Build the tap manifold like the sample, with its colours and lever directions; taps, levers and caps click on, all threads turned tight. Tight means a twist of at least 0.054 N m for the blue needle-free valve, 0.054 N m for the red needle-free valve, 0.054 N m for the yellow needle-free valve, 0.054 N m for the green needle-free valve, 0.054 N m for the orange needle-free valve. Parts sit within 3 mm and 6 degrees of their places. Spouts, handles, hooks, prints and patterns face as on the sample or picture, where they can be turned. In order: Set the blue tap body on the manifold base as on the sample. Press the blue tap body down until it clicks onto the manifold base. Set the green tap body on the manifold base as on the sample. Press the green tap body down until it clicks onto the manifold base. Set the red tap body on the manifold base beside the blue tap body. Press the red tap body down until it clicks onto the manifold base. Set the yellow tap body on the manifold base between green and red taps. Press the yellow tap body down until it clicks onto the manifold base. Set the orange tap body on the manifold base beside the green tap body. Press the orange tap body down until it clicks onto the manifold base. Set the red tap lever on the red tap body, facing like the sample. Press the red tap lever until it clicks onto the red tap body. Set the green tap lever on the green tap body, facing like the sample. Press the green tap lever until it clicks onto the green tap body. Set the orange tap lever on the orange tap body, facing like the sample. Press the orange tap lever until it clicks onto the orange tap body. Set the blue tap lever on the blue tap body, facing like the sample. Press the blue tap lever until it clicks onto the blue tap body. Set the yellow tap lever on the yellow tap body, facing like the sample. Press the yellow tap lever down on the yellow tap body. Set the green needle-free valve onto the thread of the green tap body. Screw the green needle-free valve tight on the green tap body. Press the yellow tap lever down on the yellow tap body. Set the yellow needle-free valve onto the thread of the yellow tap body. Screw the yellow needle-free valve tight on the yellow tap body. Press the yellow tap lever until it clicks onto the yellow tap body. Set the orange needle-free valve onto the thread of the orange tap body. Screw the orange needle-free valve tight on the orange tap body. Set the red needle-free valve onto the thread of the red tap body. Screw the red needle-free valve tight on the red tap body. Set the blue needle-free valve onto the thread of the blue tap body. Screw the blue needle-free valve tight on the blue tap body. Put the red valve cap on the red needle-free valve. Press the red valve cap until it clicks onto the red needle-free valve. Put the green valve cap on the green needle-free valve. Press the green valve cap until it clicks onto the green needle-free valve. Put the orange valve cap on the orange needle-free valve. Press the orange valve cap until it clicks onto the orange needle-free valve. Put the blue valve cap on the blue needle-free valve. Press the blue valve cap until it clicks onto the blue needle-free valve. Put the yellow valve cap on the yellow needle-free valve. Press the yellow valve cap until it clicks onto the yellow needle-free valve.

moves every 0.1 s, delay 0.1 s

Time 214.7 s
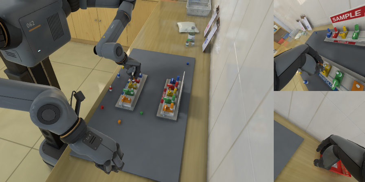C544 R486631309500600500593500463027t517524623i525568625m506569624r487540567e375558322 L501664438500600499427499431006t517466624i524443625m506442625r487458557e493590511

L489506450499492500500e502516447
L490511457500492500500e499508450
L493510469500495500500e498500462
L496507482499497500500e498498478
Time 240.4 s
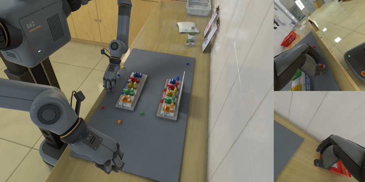C544 R486630309500600500593499463027t517524623i525568625m506569624r487540567e375559322 L469683442501600499529501596023t517473624i525433624m506433625r487460567e485575529

Lt500496500i500504500m500505500
Lt500496500i500504500m500505500
R499500499 Lt500496500i500504500m500505500
Lt500496500i500504500m500505500
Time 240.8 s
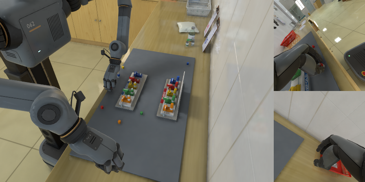C544 R486630309500600500593500463027t517524623i525568625m506569624r487540567e375559322 L469684442501600499529501596013t517468623i525438624m506440625r487460567e485576529

Lt500496500i500504500m500505500
L500498500t500501500i500504500m500500499
L500494500t500498499i500501500m500502499
L503489500500495500500t500493498i500501499m500503498r500500499
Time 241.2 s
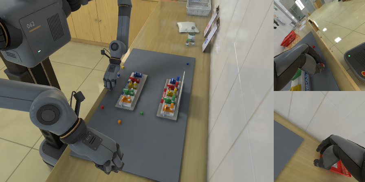C544 R486630309500600500593500463027t517524623i525568625m506569624r487540567e375559322 L469683442501600499529501596009t517468624i525441625m506442625r487460567e485575529

L509483499500488500500t501489497i500502499m500505499r500500497
L518482499500478500500t501491498m500504499
L525484498500468500500i500503499m500505498r500500497
L529485498500461500500i500504499r500500497e498478494
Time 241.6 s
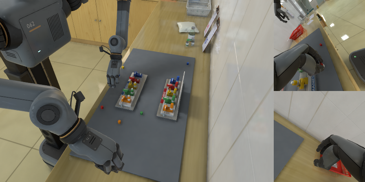C544 R486630309500600500593499463027t517524623i525568625m506569624r487540567e375559322 L474676442501600499505501600007t517465623i525440625m506442625r487460564e483569530

L530486499500458500500t500491497i500505498m500506497r500500497e497486499
L529487501500457499500t500490497r500500497e497497503
R500500501 L527488502501457499500r500500497e498507507
L525489503501457499500e500517507
